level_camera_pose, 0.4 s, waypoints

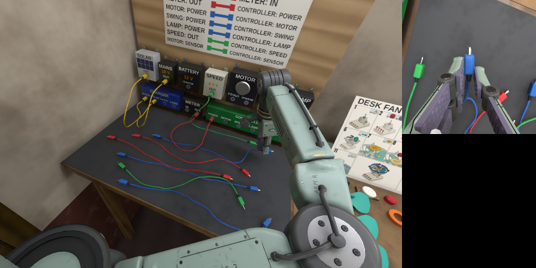R 261 444 431, 23 97 -1, -3 0 -100, 12. Base. Camera 523, 5 68 73, 100 -8 0
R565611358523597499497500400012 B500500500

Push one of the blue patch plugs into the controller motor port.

R544611369519598511550500413000
